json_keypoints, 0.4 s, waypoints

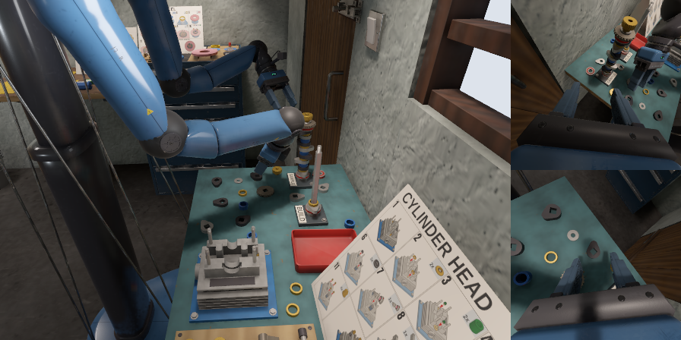R 385 117 76, -29 48 -83, 44 84 33, 52. L 464 288 198, 41 -65 -64, -85 -53 0, 58. Base. Camera 365 -721 589, -1 84 -54, 100 -1 -2
{"right": {"points": [419.4, 59.5, 175.7, 369.3, 86.8, 64.1, 401.1, 147.0, 88.0]}, "left": {"points": [414.9, 366.4, 274.9, 430.9, 267.8, 197.9, 496.6, 309.0, 197.9]}, "base": [0.0, 0.0, 0.000]}

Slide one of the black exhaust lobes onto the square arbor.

{"right": {"points": [418.5, 66.7, 156.7, 341.8, 116.3, 70.9, 397.4, 161.7, 77.7]}, "left": {"points": [414.8, 366.4, 274.9, 430.9, 267.8, 197.9, 496.6, 309.1, 197.9]}, "base": [0.1, -0.1, 0.000]}
